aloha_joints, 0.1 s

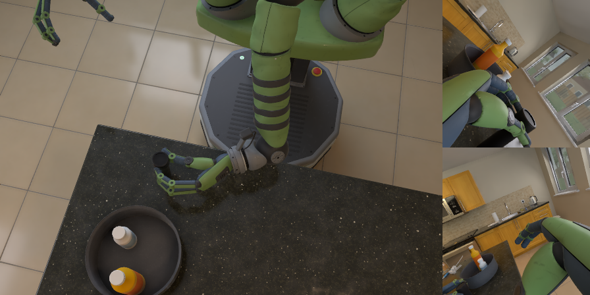R joints 76 -11 6 143 90 68 -92, 379 -451 232, 63 61 -49, 77 -58 27, 118, tips 15 -28 141, 23 110 144, 6 110 144. L joints -55 74 -44 107 156 82 -64, 607 -214 101, -8 -99 -8, -99 9 -6, 35, tips 15 -17 147, 23 -68 144, 6 -66 143. Torso joints 506. Camera 900 -5 1033, -35 -9 -93, -22 98 -1
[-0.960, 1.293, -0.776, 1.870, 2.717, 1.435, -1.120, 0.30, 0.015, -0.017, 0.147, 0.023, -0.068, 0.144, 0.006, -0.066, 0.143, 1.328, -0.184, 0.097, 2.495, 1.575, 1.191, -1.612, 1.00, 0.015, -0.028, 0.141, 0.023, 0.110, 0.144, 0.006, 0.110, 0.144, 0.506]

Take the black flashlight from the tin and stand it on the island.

[-0.961, 1.293, -0.776, 1.870, 2.717, 1.434, -1.120, 0.18, 0.016, -0.021, 0.147, 0.022, -0.065, 0.143, 0.006, -0.065, 0.143, 1.328, -0.184, 0.097, 2.496, 1.575, 1.191, -1.612, 1.00, 0.015, -0.028, 0.141, 0.023, 0.110, 0.144, 0.006, 0.110, 0.144, 0.506]
